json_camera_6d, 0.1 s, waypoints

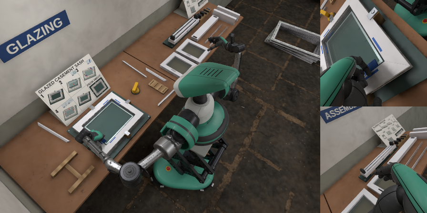R 351 -443 1454, -87 13 48, 18 -82 54, 96, tips 15 -12 123, 21 106 124, 4 106 125, -13 107 122, -28 104 102. L -391 234 1244, -33 65 68, -50 49 -71, 32, tips 15 -15 108, 16 -80 109, 7 -44 74, -10 -40 66, -22 -39 59. Base. Camera 1263, 5 -54 -84
{"right": {"position": [0.351, -0.443, 1.454], "rotation": [-0.468, -0.553, -0.689, 0.178, -0.823, 0.540], "gripper": 0.096, "thumb": [0.015, -0.012, 0.123], "index": [0.021, 0.106, 0.124], "middle": [0.004, 0.106, 0.125], "ring": [-0.013, 0.107, 0.122], "little": [-0.028, 0.104, 0.102]}, "left": {"position": [-0.391, 0.234, 1.244], "rotation": [0.799, 0.577, -0.169, -0.505, 0.491, -0.710], "gripper": 0.032, "thumb": [0.015, -0.015, 0.108], "index": [0.016, -0.080, 0.109], "middle": [0.007, -0.044, 0.074], "ring": [-0.010, -0.040, 0.066], "little": [-0.022, -0.039, 0.059]}, "base": [0.000, 0.000, 0.000]}

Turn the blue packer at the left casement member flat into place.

{"right": {"position": [0.351, -0.444, 1.454], "rotation": [-0.468, -0.553, -0.689, 0.178, -0.823, 0.540], "gripper": 0.096, "thumb": [0.015, -0.012, 0.123], "index": [0.021, 0.106, 0.124], "middle": [0.004, 0.106, 0.125], "ring": [-0.013, 0.107, 0.122], "little": [-0.028, 0.104, 0.102]}, "left": {"position": [-0.384, 0.224, 1.250], "rotation": [0.799, 0.577, -0.169, -0.505, 0.491, -0.710], "gripper": 0.033, "thumb": [0.015, -0.014, 0.108], "index": [0.016, -0.080, 0.110], "middle": [0.007, -0.044, 0.074], "ring": [-0.010, -0.040, 0.066], "little": [-0.021, -0.039, 0.059]}, "base": [0.000, 0.000, 0.000]}
